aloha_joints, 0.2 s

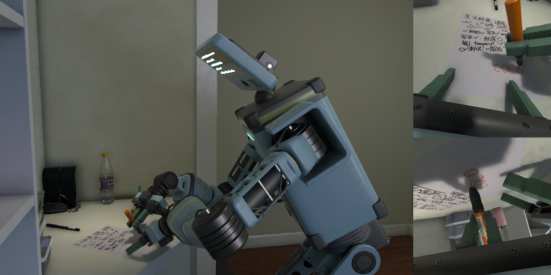R joints 52 9 -30 100 44 -59 -25, 559 23 61, 45 74 -50, -85 53 1, 14. L joints 84 41 -90 116 7 -53 -110, 525 83 16, 70 -37 -61, -47 -88 0, 96. Torso joints 379. Base. Camera 326 1211 506, -1 -99 -13, -100 1 0
[1.471, 0.721, -1.577, 2.027, 0.119, -0.925, -1.912, 0.87, 0.900, 0.151, -0.530, 1.742, 0.768, -1.035, -0.431, 0.13, 0.379, 0.000, 0.000, 0.000]

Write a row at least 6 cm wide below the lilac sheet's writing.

[1.471, 0.718, -1.584, 2.015, 0.135, -0.921, -1.916, 0.87, 0.867, 0.164, -0.532, 1.788, 0.755, -1.037, -0.418, 0.00, 0.379, 0.000, 0.000, 0.000]
